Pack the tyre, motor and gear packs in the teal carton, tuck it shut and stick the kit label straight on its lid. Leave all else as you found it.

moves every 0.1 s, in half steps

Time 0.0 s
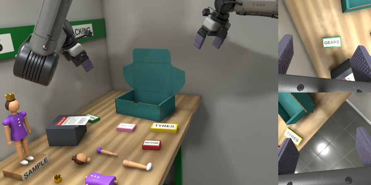C519 R566538501468589533586512550094e636503425 L437553509531589533560509420094e427530414

hold
B505500497
B518500490
B534500481
B547501474
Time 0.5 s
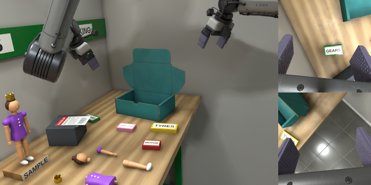C519 R574539507470589534588512547094e640503428 L444553520532589532557509418094e431530423

B553502472
B549502473
B538502479
B520502488
hold
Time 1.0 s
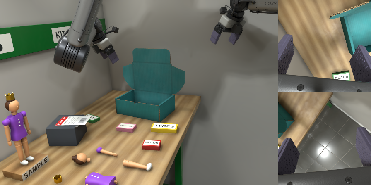C519 R590538522472589537591512540094e650503438 L462553545535589530550509414094e441530451

hold
hold
hold
hold
hold
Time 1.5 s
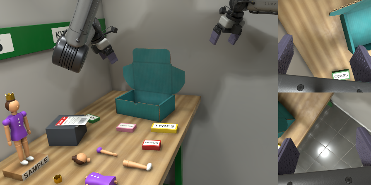C519 R589538521472589537591512540094e650503438 L461553543535589530551509414094e441530450

hold
L503502498
L511508483498506501500
L526516464497514502496
L545526437497522502500
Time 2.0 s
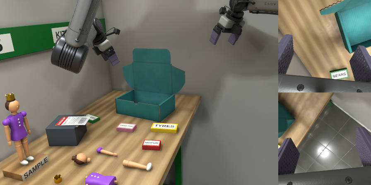C519 R589538521472589537591512540094e650503438 L464555539535590526545508411094e441530448

L562536416495528503491
L571542404495532503500
L573542400495532503495
L575542399496530501500
L575542399496530501496
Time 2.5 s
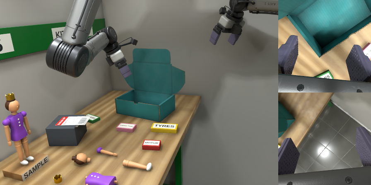C519 R589538521472589536591512540094e650503438 L481565516538591514521506402080e445529430

L575544399494530499500e510486439
L573542400496530498496e509484444
L573542400496528498500e514486445
L575542399496528498500
L575542399496528498500
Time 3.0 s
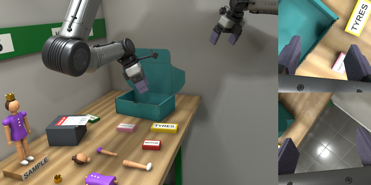C519 R589539521472589536591512540094e650503438 L503577487541591499492502400072e449526415

L572540398496526498500
L571540401495524496500
L566540411497520495497
L549542437499514498500
L531538463500508500497
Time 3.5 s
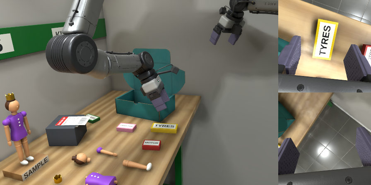C519 R589539521472589536591512540094e650503438 L519588465542590489475500403069e456523405

L515524486
L503508498499500498500
hold
L498500501
hold
hold
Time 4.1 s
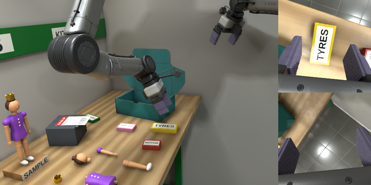C519 R589538521472589537591512540094e650503438 L520590464542590489474500403069e457523405

L500520500500500500496
L500542500
L502564499
L501574497e508516523
L499568498e508514523
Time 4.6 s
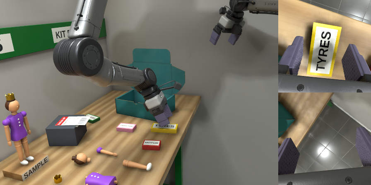C519 R589539521472589537591512540094e650503438 L520604464542590488474500403065e459526408

L498552501500500500496e508512519
L500528500e507506510
L500510500501500502496e501502502
hold
L500498500500500500496
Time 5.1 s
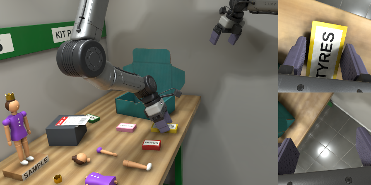C519 R589539521472589536591512540094e650503438 L520609464542590489474500403053e460527411

hold
L500500500500500500496
hold
L500496500500500500496
L500480500
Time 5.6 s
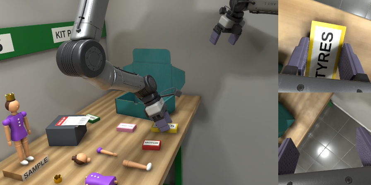C519 R589538521472589537591512540094e650503438 L520609464542590489474500403049e460527411

L501460502500498500496
L503434508500496500500
L506414520500494500506
L501410545500484500500
L491422570500476500500
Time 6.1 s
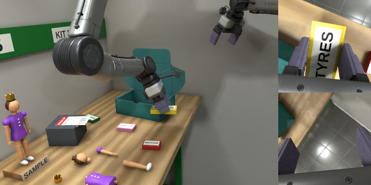C519 R589539521472589537591512540094e650503438 L520592468543590492480500402049e459525407

L478446594500470500500
L466472608500470500500e505528552
L457494614500472500500
L455508613500476500500
L457522609500480500500
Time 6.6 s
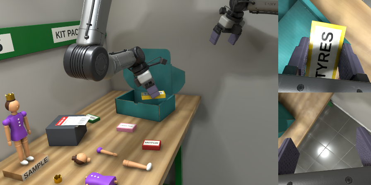C519 R589538521472589537591512540094e650503438 L511586498544590503507500400049e461532420

L460534603500486500500
L468546578501490502500
L478556550
L490568521
L497572507
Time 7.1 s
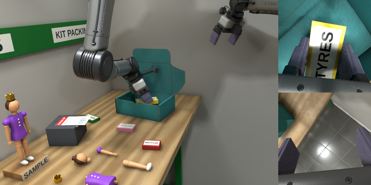C519 R589538521472589537591512540094e650503438 L504598513543590505513500401049e462536435

L502562499
L502546499500500500513
L499524498
hold
L500500500
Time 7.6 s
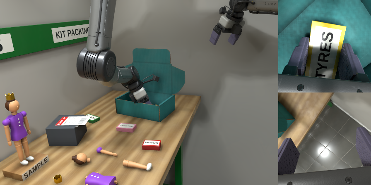C519 R589538521472589537591512540094e650503438 L504608513543590505513500401049e464537437

hold
hold
hold
hold
L500480500
L500460500
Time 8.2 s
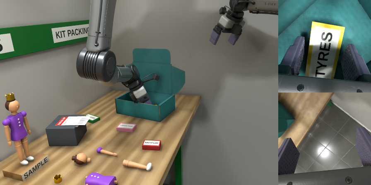C519 R589538521472589537591512540094e650503438 L505605513543590505513500401062e464537437

L500440500
L499430496e481492482
L501430480e479488471
L501442458500502500500
L503458424500506500500
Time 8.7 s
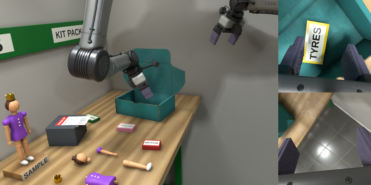C519 R589538521472589537591512540094e650503438 L505589507543590505512500401062e460535430

L503474395500510500500
L502486379500514500500
L501492377500516500500
L502496379500516500500
L502500379499516498500
